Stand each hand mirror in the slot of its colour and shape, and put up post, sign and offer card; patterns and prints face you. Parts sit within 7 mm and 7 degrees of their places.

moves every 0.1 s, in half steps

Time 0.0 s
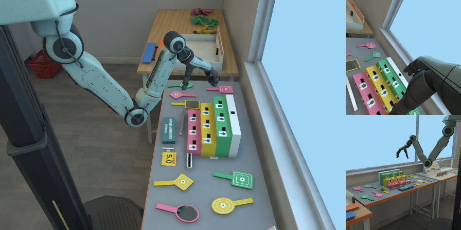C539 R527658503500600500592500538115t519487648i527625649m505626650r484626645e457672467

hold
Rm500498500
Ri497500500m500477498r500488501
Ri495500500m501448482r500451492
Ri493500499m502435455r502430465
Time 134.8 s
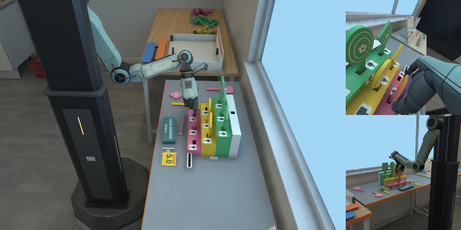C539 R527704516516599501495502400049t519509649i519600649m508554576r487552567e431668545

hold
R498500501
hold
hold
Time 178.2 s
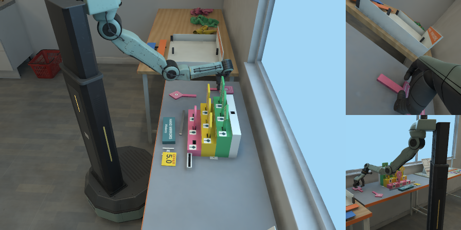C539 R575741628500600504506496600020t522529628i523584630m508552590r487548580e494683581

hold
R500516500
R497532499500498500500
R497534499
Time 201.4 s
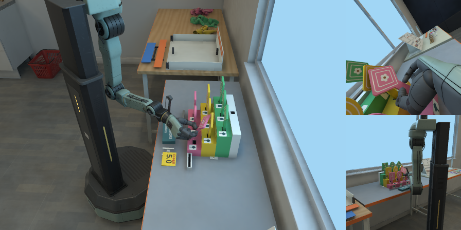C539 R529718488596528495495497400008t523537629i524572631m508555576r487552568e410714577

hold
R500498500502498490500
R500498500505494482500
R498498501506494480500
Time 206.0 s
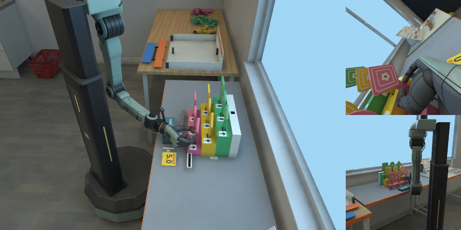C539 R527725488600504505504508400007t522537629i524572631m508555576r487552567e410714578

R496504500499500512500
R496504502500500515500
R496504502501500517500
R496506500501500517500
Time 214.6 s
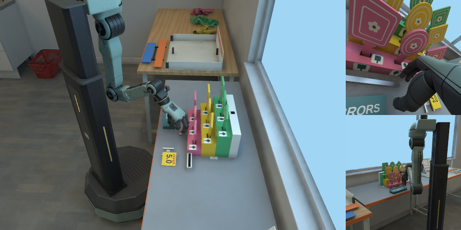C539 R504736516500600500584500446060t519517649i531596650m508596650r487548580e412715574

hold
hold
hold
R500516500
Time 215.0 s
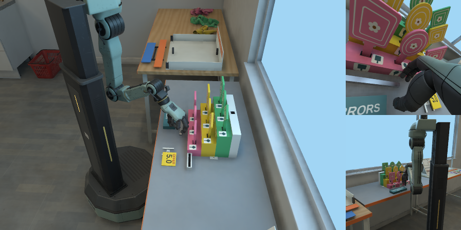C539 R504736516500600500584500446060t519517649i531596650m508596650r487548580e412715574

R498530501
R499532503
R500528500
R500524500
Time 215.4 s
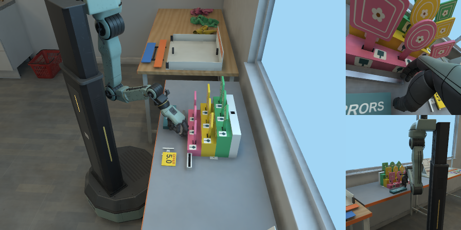C539 R503743517500600500584500446060t519517649i531596650m508596650r487548580e410714575

R500516500t500502500i500498500m500498500
R497506497500492500500t500503500m500499500
R492502493500482500500t501511499i500495499m500495499r500500498
R491500491500478500500t501522497i499490499m500490498r500500496
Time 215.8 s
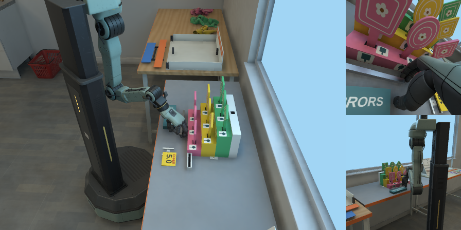C539 R502744516500600500589500454051t520522648i531592650m508592649r487548579e410714576

R491500491500478500500t502533492i499484497m500484496
R492500493498480501500t502529492i499484497m500484496r500500496
R492500493498480501500t501517495i499488498m500489498r500500497
R492500493500478500500t498479506i501506503m500506504r500500504
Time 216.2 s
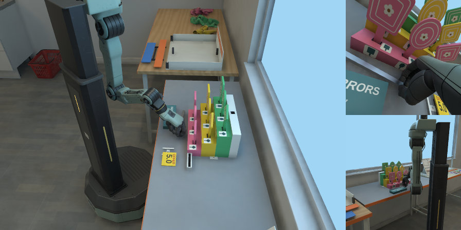C539 R501744514500600499595500469007t522551642i530578648m508575646r487548574e412715576

R495500494500480500500t498479507i501507503m500507505
R506502499500488500500t498486505i501505502m500505503
R516502506t499497501i500499500
R517502512t500502500i500499500
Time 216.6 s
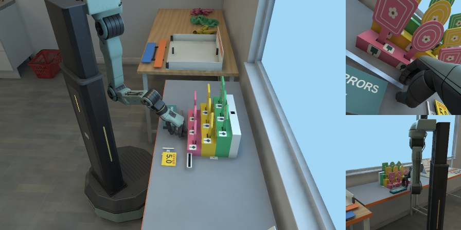C539 R502744514500600499597500476031t519532648i530582650m508582650r487548579e414715574

R514504520t501509499i500496499m500496499r500500499
R510504522t502520495i499492498m500491497r500500497
R507504521t504529490i499486496m500487495r500500496
Rt503527489i499487496m499488495
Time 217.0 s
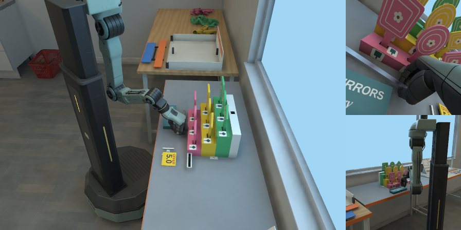C539 R504744518500600499597500476009t521547645i530575648m508575648r487548576e413715575

R503502505t502516494i499492498m500491497r500500497
Rt500508498i499495499m500494498r500500497
Rt500511496i499493498m500493497r500500497
Rt501517493i499491497m499491496r500501497
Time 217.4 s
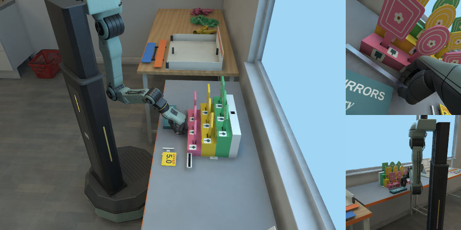C539 R504745518501600499597499476009t521546646i530575648m508574648r487548573e412715575

R503504501t501519492i499490497m499490496r500501497
Rt501520492r500501497
Rt501522492i499488497m500488496r500501497
Rt501522491
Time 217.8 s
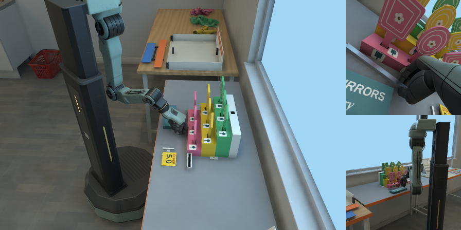C539 R504745519501600499597499476008t521547646i530574649m508574648r487550569e412715575

Ri499487496m500487495r500501498
R500504500
hold
R500498500
R500492500
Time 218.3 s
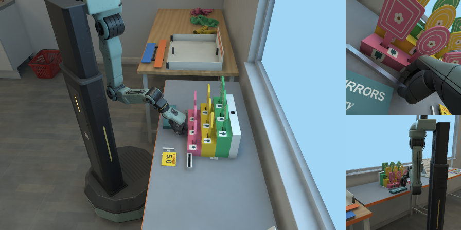C539 R504744519500600499597500476008t521547646i531574649m508574649r487551567e412715575

R500482500
R500474500
R500466500
R500464500
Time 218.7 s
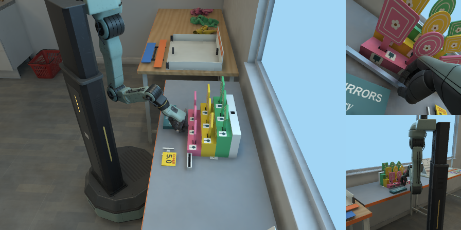C539 R504739519500600499597500476008t521547646i531574649m508574648r487551567e414715573

R500478500
hold
R500500500
hold
R500498500
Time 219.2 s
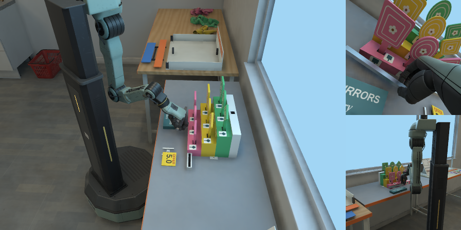C539 R504736518500600499597500476008t521547646i531574649m508574648r487551567e415715573

R500484500
R501466497499498498500
R499436494497492493500
R496414491492484488500
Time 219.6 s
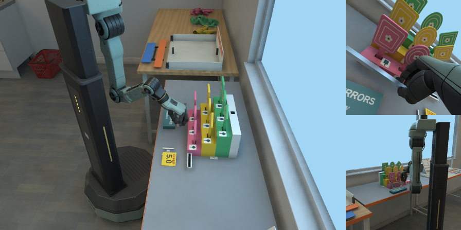C539 R504726518504600497598496480008t521547646i531574649m508574648r487551567e417715570

R498410486486480484500
R501416484483476482500
R509422485480474481500
R515428484480476481500
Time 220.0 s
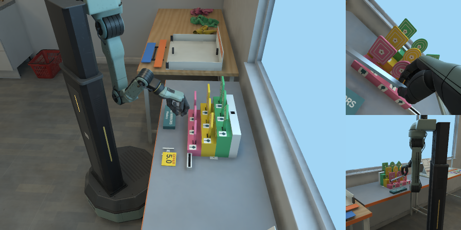C539 R506707514520597485598480500008t521547646i531574649m508574649r487551567e423715565

R524428485480476481500t500522491r500501500
R533426485482476480500
R540426486481476478500
R545424488481476478500
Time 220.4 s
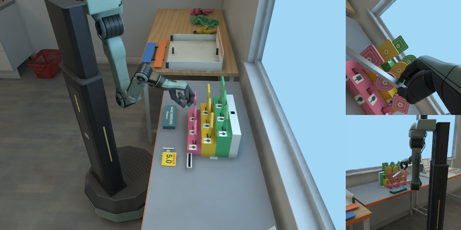C539 R515690510538589476592467522008t520546646i531573649m508574648r487552567e430714556

R550420490483476477500
R556418492483476477500
R557418494483476477500
R558418497482476475500
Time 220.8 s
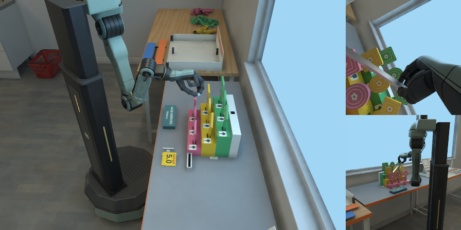C539 R528671508557577473579457544008t520546646i531573649m508574649r487552567e440710544

R557416500482478475500
R556418503482480475500
R556418503483480473500
R556418503482480471500
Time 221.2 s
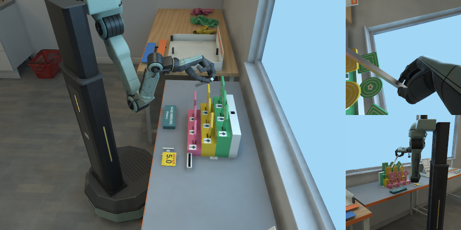C539 R541652509575561474561451562008t520546646i531573649m508574649r487552567e451704534

R554422503480480472500
R553424504479482474500
R550428503479482474500
R550434503477484473500
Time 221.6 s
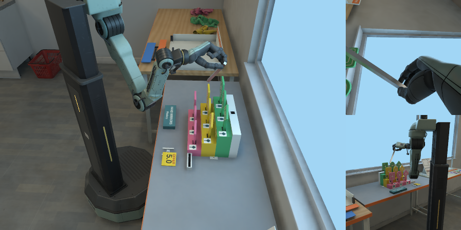C539 R554635510589541478541452577008t520546646i531573649m508574649r487552567e460698527

R547442502475484474500
R543452502474484477500
R540462501471484480500
R536474501470486483500
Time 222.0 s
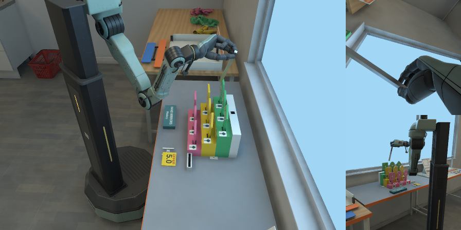C539 R564624510596521483524465591008t520546646i531573649m508574649r487552567e468691523

R532484503469486486500
R528492503470484487500
R526504503468482488500
R523514502468482488500
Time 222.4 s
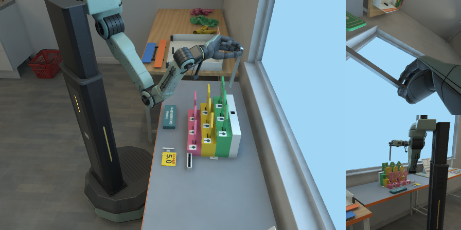C539 R570623511599508492509486599008t520546646i531573649m508574649r487552567e473687520

R520528504473484490500
R515540504479488492500
R510540502487492495500
R505528502
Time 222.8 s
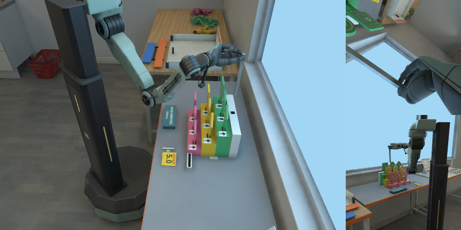C539 R574631512600502499501500600008t520546646i531573649m508574649r487552567e473687521

R501514502498500501500
R500504500
hold
hold
R498518501
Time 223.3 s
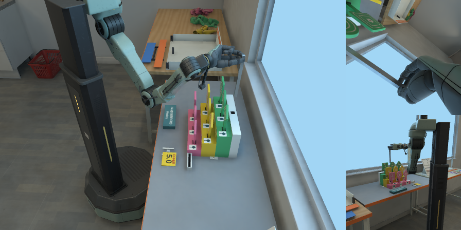C539 R574632512600502499501500600008t520546646i531573649m508574649r487552567e472688521

R498538501501500497500
R498558501502498495500
R499570503504498494500
R499574503
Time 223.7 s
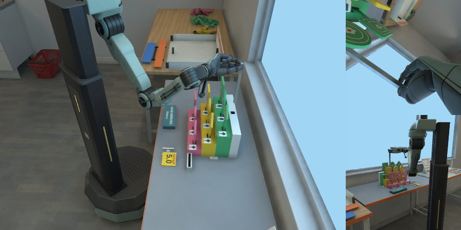C539 R573644513600499500500498600008t520546646i531573649m508574649r487552567e467694526

R498570501501500497500
R498552501
R500534500
R500516500
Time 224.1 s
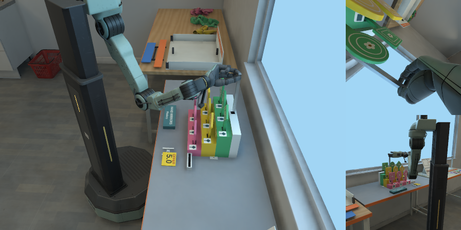C539 R573656513600498500500498600008t520546646i531573649m508574649r487552567e462698530

hold
hold
R498504501
R498512501500498500500
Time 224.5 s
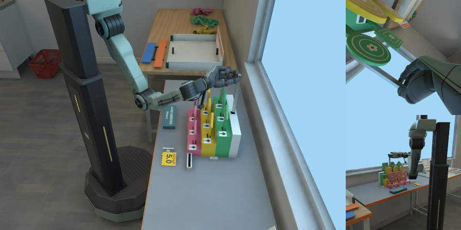C539 R573657513600498500500498600008t520546646i531573649m508574649r487552567e462699531

R498518501
R500518500
R500512500t499522491i498487495m499487494
hold
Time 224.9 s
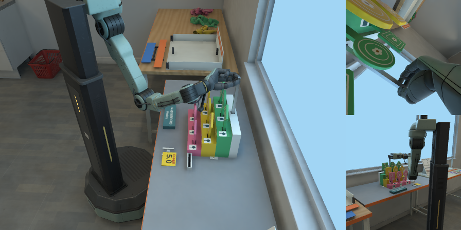C539 R573660513600498501499498600008t520546646i530573649m508574649r487552567e461699531

hold
hold
R501514502502500499500
R501528502
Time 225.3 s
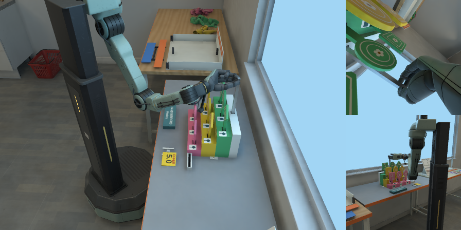C539 R573662513600498501499497600008t520546647i530573648m508574649r487552567e460700532

R500532500
R500532500t500517494i499491497m500490496
R500532500t500506498i500497499m500497499
R500528500t500499500i500501500m500501500
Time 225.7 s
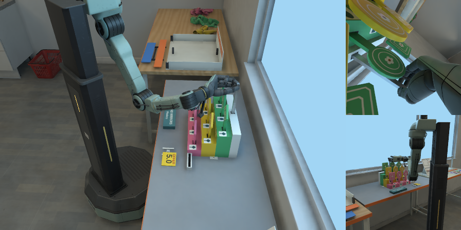C539 R573669513600497501499497600009t520545647i531573649m508574649r487552567e458702534

R500516500
R497504499t500501500
R487490500t500501500
R476480500t500499500i500502500m500502500
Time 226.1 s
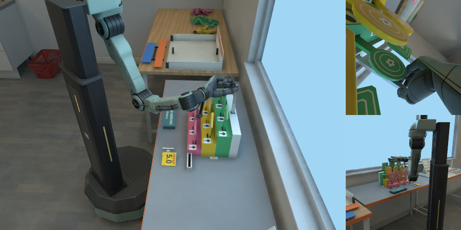C539 R571669513600497501499497600012t520544647i530575649m508575649r487552567e457702534

R468474502t500498499i500503500m500503500
R465472501t500496500r500499501
R478480499t500493501i500503501r500498506
Rt500493502m500500501
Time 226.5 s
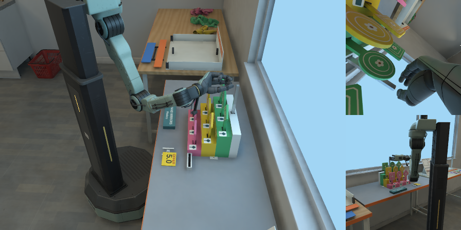C539 R566665513600498501499497600020t520539647i530578649m508578649r487550571e455703534

R500500500t500494501i500501501m500500501r500499507
Rr500499506
R498498501t500497500i500501500m500502500r500499506
R487490501500502500500t500494500i500505500m500506500
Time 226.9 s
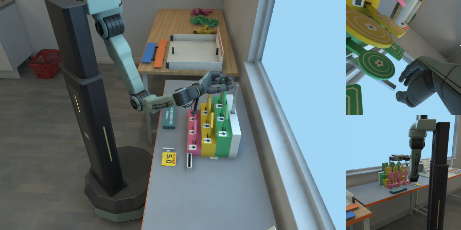C539 R565664513600498501499497600026t520534648i530579650m508579650r487548579e455703534

R473484499503502503500t500491500i500508500m500509500
R452488500510506511500t500489500i500510500m500511500
R437494503515510517500t500488500i500511500m500511500
R438506504519514522500t500488500i500511500m500511500
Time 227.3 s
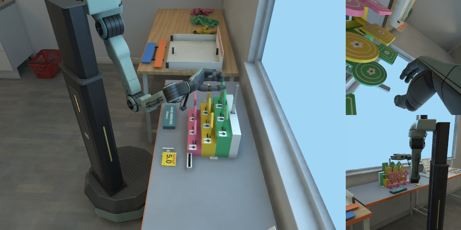C539 R554663513600508495506489599052t519521648i530592650m508592650r487548579e450706536

R445518506522514523500t500488500i500511500m500511500
R451526507522514523500t500489500i500511500m500511500
R455528508523516525500t500489500i500511500m500511500
R453530508523516525500t500492500i500509500m500508500
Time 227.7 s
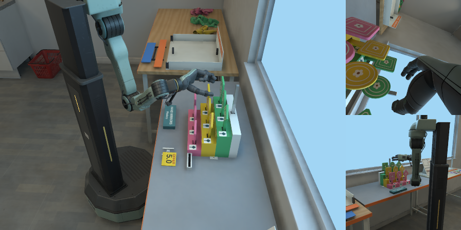C539 R543669514595528486522475594079t519507648i531605650m508606650r487548579e441710542

R452530511520516524500i500505500
R452530511520516524500
R450530512521516526500
R450532512519516527500
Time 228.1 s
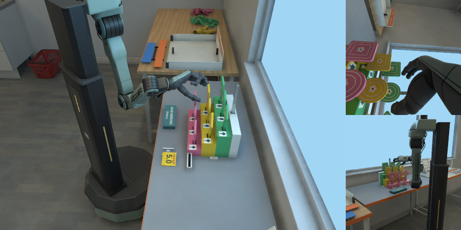C539 R531677516585548480539466586085t519504648i531608650m508609650r487548579e434713549

R452532511519516527500
R452534511519518527500
R452534511519518527500
R453534513521518526500
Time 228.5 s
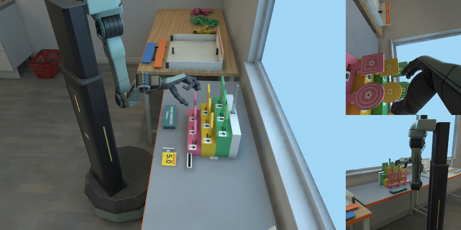C539 R520686519571567478557464574085t519504648i531608650m508609650r487548579e429714556

R455536512520518524500
R459538510518518525500
R463538511521516526500
R466538511521516526500
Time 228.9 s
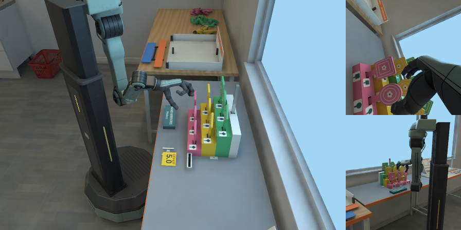C539 R510695521554582481573465559085t519504648i531608650m508609650r487548579e425715561

R468538512520518524500
R472540515520520524500
R475540518518520525500
R479540521518520525500
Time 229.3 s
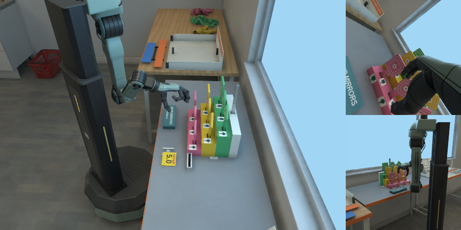C539 R503704525536593487586473542085t519504648i531608650m508609650r487548579e421715566

R481540520518520525500
R483540521515520524500
R485540525515522524500
R486542526514524525500
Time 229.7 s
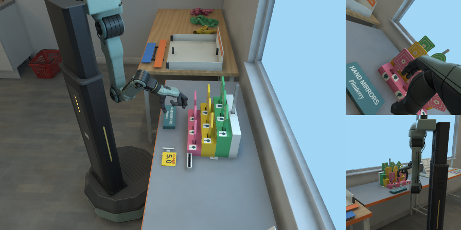C539 R499714531516599495596486524085t519504648i531609650m508609650r487548579e418715571

R485544525511526524500
R483548525508526523500
R482552524506526522500
R483558521504524518500
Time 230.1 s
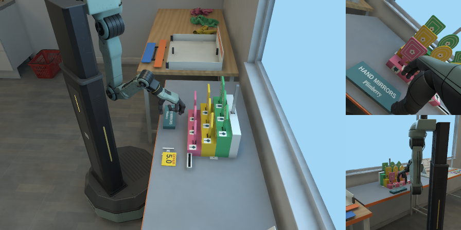C539 R494725536498600500600502504085t519504648i531609650m508609650r487548579e411715576

R485562516502518514500
R491550509499510507500
R495532504499504503500
R498514501
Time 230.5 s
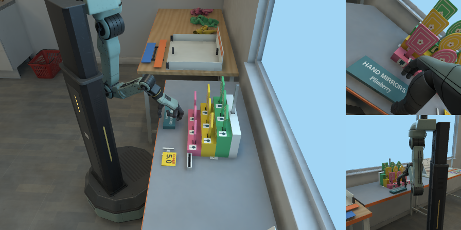C539 R492735538492600501600508497085t519504648i531609650m508609650r487548579e405713580

hold
hold
R503516501
R503534503499500498500
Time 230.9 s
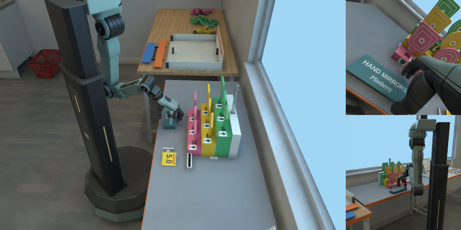C539 R492737538493600500600507497085t519504648i531609650m508609650r487548579e404713580

R503536503
R501528502
R500522500
R500516500
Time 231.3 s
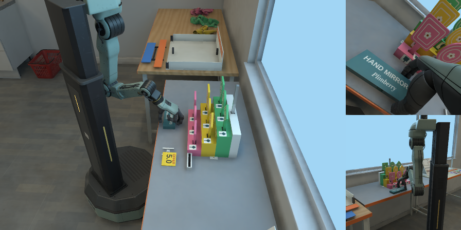C539 R493743538493600500600507497085t519504648i531609650m508608650r487548579e401712582

hold
hold
hold
Rt500504500i500498500m500498500
Rt500507500i500495500m500495500
